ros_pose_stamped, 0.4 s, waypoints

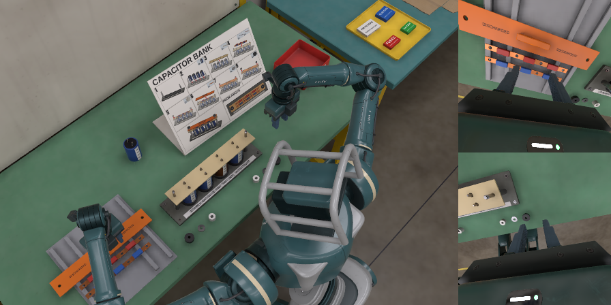R 335 -227 171, -1 -1 -100, 2 -100 1, 33. L 400 409 103, 0 1 -100, 8 -100 -1, 60. Base. Camera -191 476 1394, 39 -35 -85, -69 -72 -1
right_pose: {position: {x: 0.3346, y: -0.2272, z: 0.1710}, orientation: {x: 1.000, y: 0.012, z: -0.003, w: 0.004}}
right_gripper: {position: 0.0328}
left_pose: {position: {x: 0.3996, y: 0.4092, z: 0.1034}, orientation: {x: -0.999, y: -0.041, z: 0.002, w: 0.005}}
left_gripper: {position: 0.0604}
base: {forward: 0.0000, left: 0.0000, turn_left: 0.000}

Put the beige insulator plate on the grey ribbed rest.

right_pose: {position: {x: 0.3350, y: -0.2278, z: 0.1707}, orientation: {x: 1.000, y: 0.014, z: -0.005, w: 0.004}}
left_pose: {position: {x: 0.4017, y: 0.3102, z: 0.1634}, orientation: {x: -0.972, y: -0.236, z: 0.002, w: 0.007}}
left_gripper: {position: 0.0679}
base: {forward: -0.0002, left: -0.0002, turn_left: 0.000}
